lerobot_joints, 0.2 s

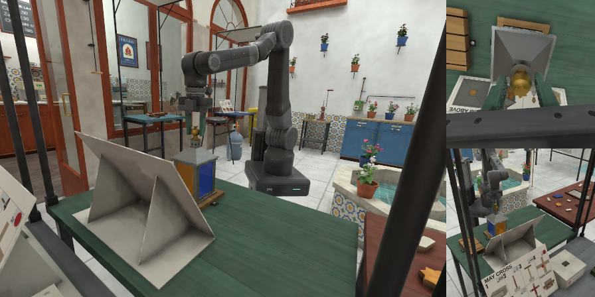R joints 54 23 82 0 76 -28, 277 -406 1055, 0 0 -100, 44 90 0, 40. Torso joints 422. Camera 997 -379 1192, -96 10 -26, 9 99 4
{"j1.pos": 53.7, "j2.pos": 22.7, "j3.pos": 81.9, "j4.pos": 0.2, "j5.pos": 75.5, "j6.pos": -27.7, "grip.pos": 37, "t1.pos": 422.0}

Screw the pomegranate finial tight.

{"j1.pos": 53.7, "j2.pos": 22.7, "j3.pos": 82.0, "j4.pos": 0.0, "j5.pos": 75.3, "j6.pos": -53.6, "grip.pos": 37, "t1.pos": 422.0}
